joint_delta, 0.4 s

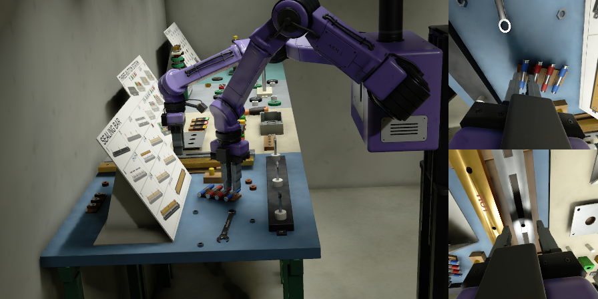R joints 99 23 54 50 -37 -86 41, 657 -257 53, 0 0 -100, 5 -100 0, 55. L joints 134 -11 25 98 -7 -44 114, 471 47 43, 0 1 -100, 89 -46 -1, 18. Torso joints 708. Base. Camera 346 1603 655, 9 -95 -31, -100 -7 -6

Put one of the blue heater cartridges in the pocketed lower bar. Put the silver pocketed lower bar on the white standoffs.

R480492495486495520487500 L494495494502502522507500 B500500500
